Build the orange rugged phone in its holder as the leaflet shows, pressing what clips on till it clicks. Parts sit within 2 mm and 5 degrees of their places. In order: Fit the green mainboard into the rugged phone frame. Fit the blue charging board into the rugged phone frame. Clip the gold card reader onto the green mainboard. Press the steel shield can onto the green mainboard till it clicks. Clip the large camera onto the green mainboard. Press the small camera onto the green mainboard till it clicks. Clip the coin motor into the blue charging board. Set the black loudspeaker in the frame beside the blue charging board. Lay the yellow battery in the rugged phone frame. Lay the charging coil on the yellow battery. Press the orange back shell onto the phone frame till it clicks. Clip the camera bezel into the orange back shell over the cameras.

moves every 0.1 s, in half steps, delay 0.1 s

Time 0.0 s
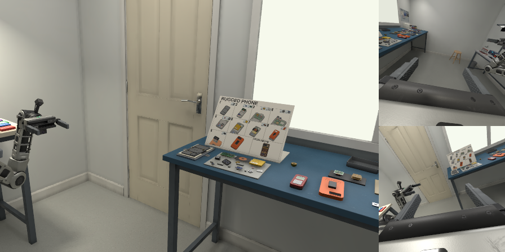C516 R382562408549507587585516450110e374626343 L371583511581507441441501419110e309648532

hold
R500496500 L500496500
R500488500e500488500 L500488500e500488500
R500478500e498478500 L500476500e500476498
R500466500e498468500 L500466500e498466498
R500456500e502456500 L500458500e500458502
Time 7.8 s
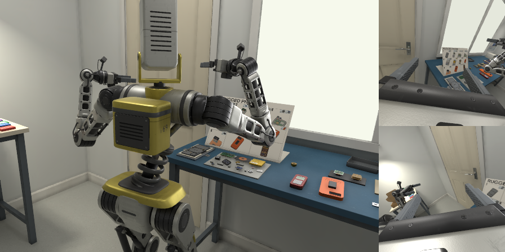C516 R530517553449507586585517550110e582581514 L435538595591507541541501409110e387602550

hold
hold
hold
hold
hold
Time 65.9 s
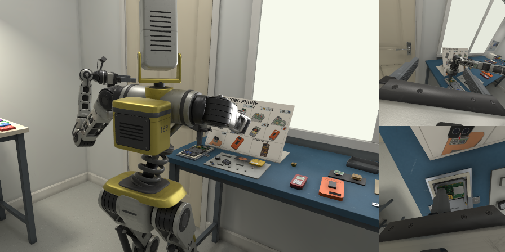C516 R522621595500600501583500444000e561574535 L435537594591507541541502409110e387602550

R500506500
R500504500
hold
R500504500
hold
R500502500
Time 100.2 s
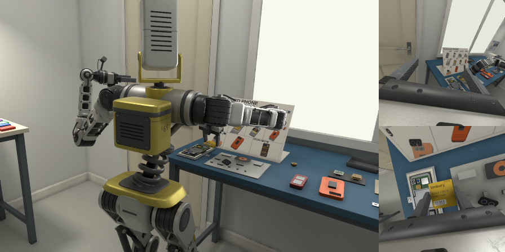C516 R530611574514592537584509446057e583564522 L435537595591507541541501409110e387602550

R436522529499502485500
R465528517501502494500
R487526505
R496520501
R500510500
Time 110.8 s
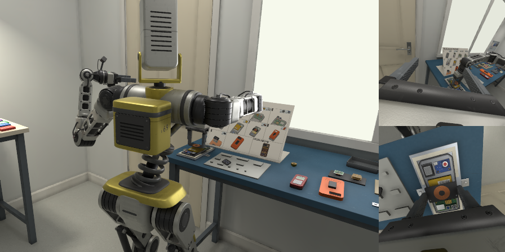C516 R518618579500600500417500556073e573552533 L435537595591507541541501409110e387602550

hold
hold
R500500500
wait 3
R500504502498500500500
R500508502
R500512500
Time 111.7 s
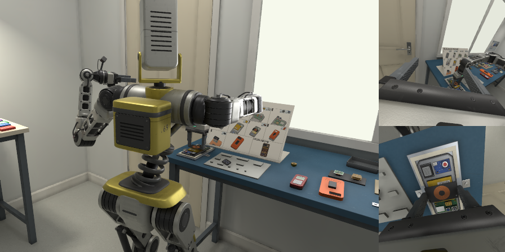C516 R517620579500600500417500556073e572553533 L435537595591507541541501409110e387602550

R500514500
R500510500
hold
hold
R500502500500500500510
R500502500500500500505
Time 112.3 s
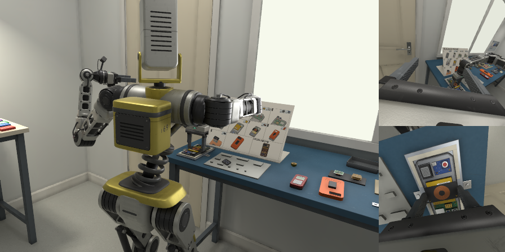C516 R517622579500600500417500556073e572554533 L435537595591507541541501409110e387602550

hold
hold
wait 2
R500490500
R500478500
R502464498502502500500
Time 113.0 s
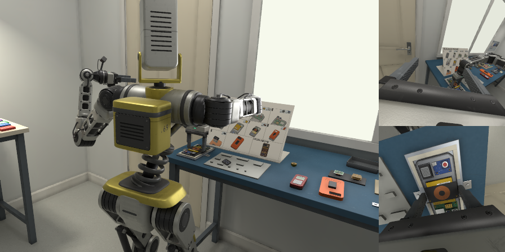C516 R517622579500600500417500556078e572554533 L435537595591507541541501409110e387602550

R510454494506506501500
R531456482520518502500
R554462469534534503500
R575472457542548505500
R591480451543558508460
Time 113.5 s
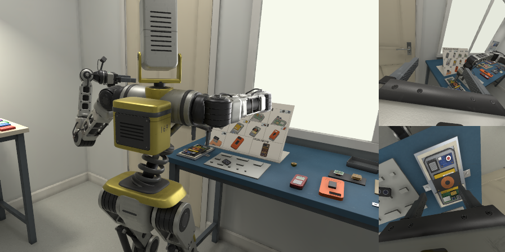C516 R524611575499599515426489567078e583548525 L435537595591507541541501409110e387602550

R599488450531564509460
R603492453516564510475e554502395
R606496456508564510500e543500397
R610500455504564511500e531504398
R611502451502562511500e523504398
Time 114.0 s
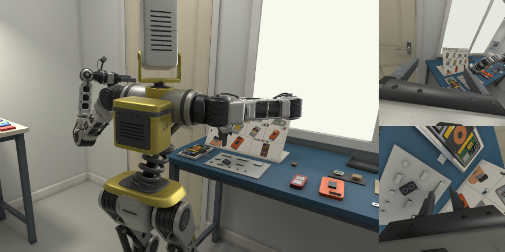C516 R551607562509592538476465591035e601548494 L435537595591507541541501409110e387602550

R612500447502562509500e514502401
R612498441503564507500
R609500432503564507500
R604500427505562507500
R599500424507562508500
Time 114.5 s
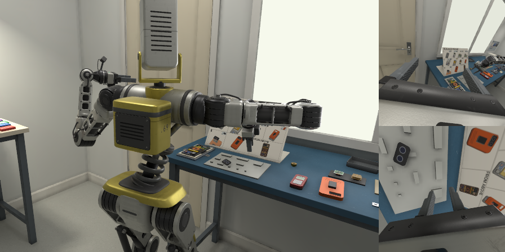C516 R582607546522592531535463586035e604549466 L435537595591507541541501409110e387602550

R592500420507562506500
R588500419507562506500
R585500421509564506500
R585500423511564505500
R586498427511562505500e471504444
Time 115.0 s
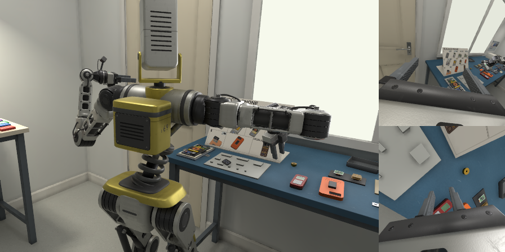C516 R608607524532592522580462547035e598550441 L435537595591507541541501409110e387602550

R589500430511562507500e476506460
R593506433507562516500e486504480
R594512437502562527500e500500502
R589516442498558536500e515498526
R584516447495554540500e523498542
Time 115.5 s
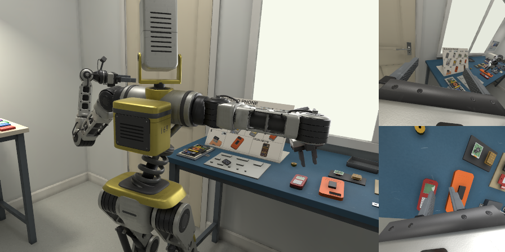C516 R633608505528595509596473489035e593551432 L435537595591507541541501409110e386602551

R574518453496548536500
R562524461496540528500
R541530472497526516500
R520538486499512506500
R507534495
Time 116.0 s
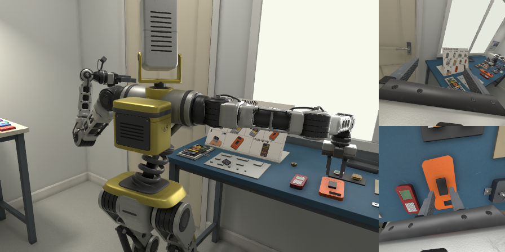C516 R651615493500600500587500451035e599550444 L435537595591507541541501409110e386602550

R502524498
R500514500
hold
hold
hold
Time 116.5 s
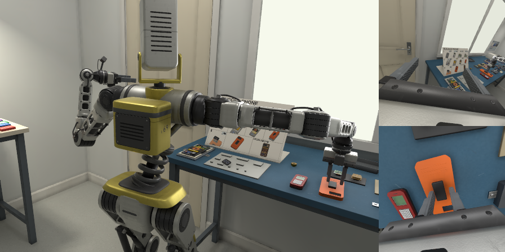C516 R652620492500600500587500450035e599551445 L435537595591507541541501409110e386602550

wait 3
R495502503
R490504506
R493510505
R498516502
R500516500
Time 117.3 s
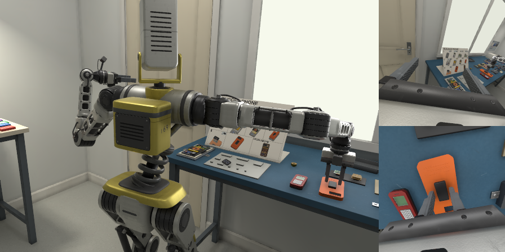C516 R651622493500600500587500450035e599551445 L435537595591507541541501409110e386602550

R500512500
hold
hold
R500500500500500500465
hold
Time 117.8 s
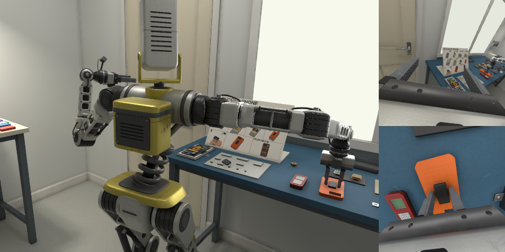C516 R651624493500600500587500450035e600551446 L435537595591507541541501409110e386602550

hold
hold
hold
hold
R500490500
R500476500
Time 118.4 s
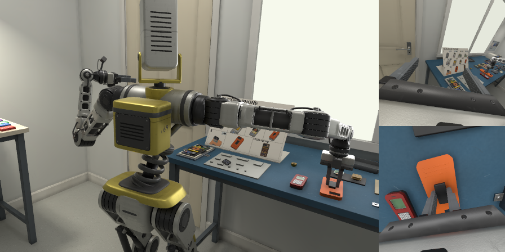C516 R651624493500600500587500450024e600551445 L435537595591507541541501409110e386602550

R500458500
R498446502500498498500
R481442512502486484500
R462444524503474470500
R438456539505460460500
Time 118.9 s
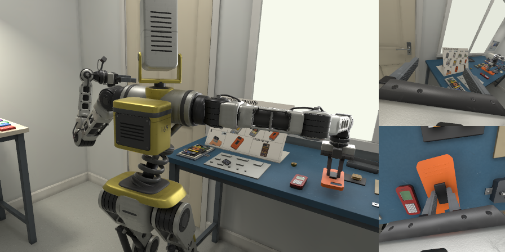C516 R648611495509600501590493457024e596550438 L435537595591507541541501409110e386602550

R421470550503450458500e470508450 Le500500498
R409484560500442465500
R403494567495436474500
R400504570491434484500
R404508573489434493500
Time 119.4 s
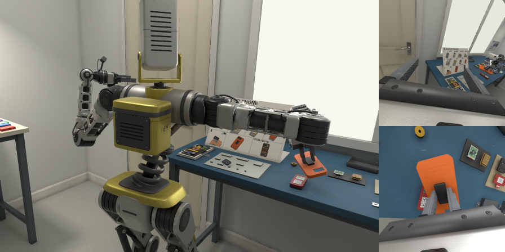C516 R627605508536592513593464500024e592551431 L435537595591507541541501409110e387602550

R407510576486434497500
R411510578487434495500
R412506583489434493500
R409498584491434494500
R404496583493434494500e527496592
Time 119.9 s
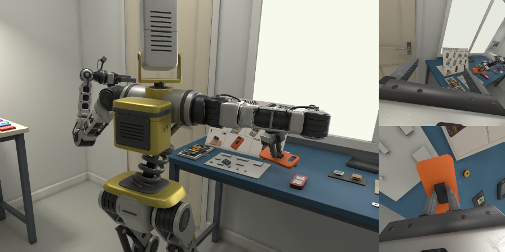C516 R602607530531592524571461559024e600550447 L435537595591507541541501409110e387602550

R398496582493434494500e521492601
R394494579493434492500e513494605
R390494572495434493500e503494607
R385494565495434493500e493492605
R383496556496434491500e487492606
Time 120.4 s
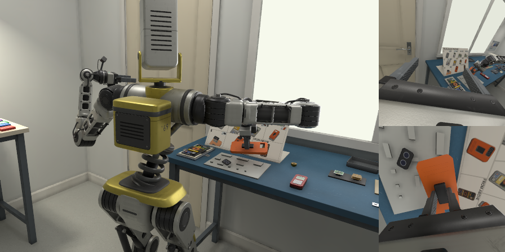C516 R573606552519592533518463591024e604549475 L435537595591507541541501409110e387602550

R382496550496434491500e476492605
R384494544496434491500e467490603
R388504543483434492500e458490607
R392514544468434495500e437492619
R397522549458436495500
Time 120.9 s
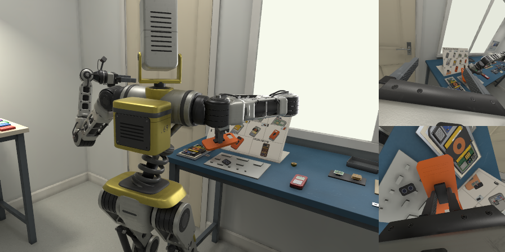C516 R541605566505594533456472586024e596546505 L435537594591507541541501409110e386602550

R404528552456438494500
R423532544466450497500
R448532529480466498500
R476530515492482498500
R493524505
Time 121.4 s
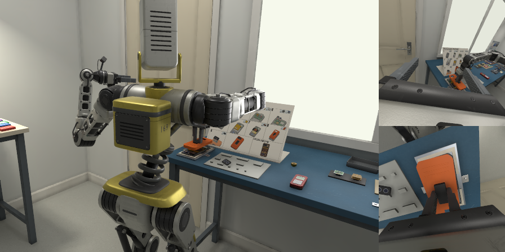C516 R518613577500600500419500558024e574549532 L435537595591507541541501409110e387602550

R500514502
hold
hold
hold
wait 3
R500504498
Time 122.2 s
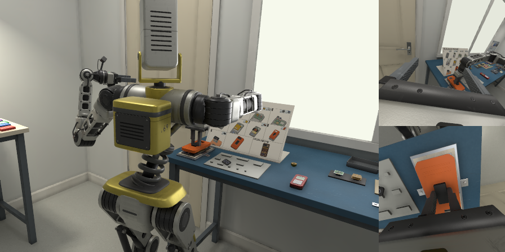C516 R517616578500600500417500556027e572551533 L435537595591507541541501409110e387602550

R500508498
R500512498
R500514500
R500514500
R498510500500498500500
